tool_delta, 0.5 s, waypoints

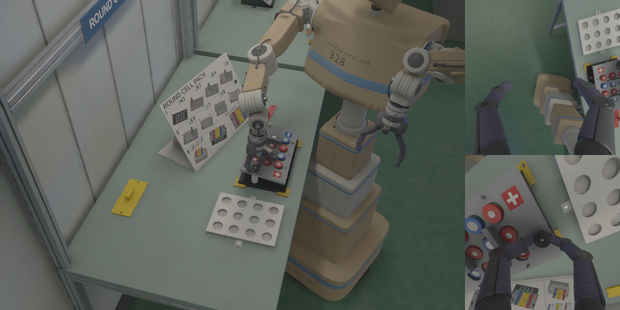R 89 1273 1213, 0 100 1, -72 0 -70, 23, tips 0 -20 146, 0 19 146. L 447 1035 1040, -16 97 -18, -88 -6 48, 106, tips 0 61 146, 0 -61 147. Base. Camera 1369, 0 71 71, 100 0 0

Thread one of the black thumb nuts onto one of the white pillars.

R471498469495498488518t500491500i500509500 L500500500500500500467t500487500i500522500 B500500500
